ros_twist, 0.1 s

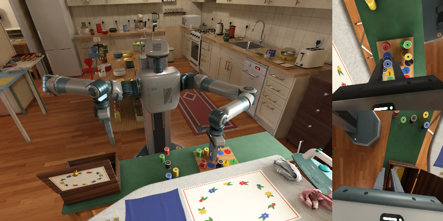R 455 -367 1036, 0 1 -100, 100 1 0, 20. L 625 145 877, 0 0 -100, -99 13 0, 29. Base. Camera 1237 -273 1633, -81 22 -54, 28 96 -3

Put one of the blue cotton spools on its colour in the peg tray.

right_twist: {linear: {x: 0.000, y: 0.000, z: 0.000}, angular: {x: 0.00, y: 0.00, z: 0.00}}
right_gripper: {position: 0.020}
left_twist: {linear: {x: 0.001, y: -0.007, z: -0.016}, angular: {x: 0.00, y: 0.00, z: 0.00}}
left_gripper: {position: 0.025}
cmd_vel: {linear: {x: 0.000, y: 0.000}, angular: {z: 0.00}}
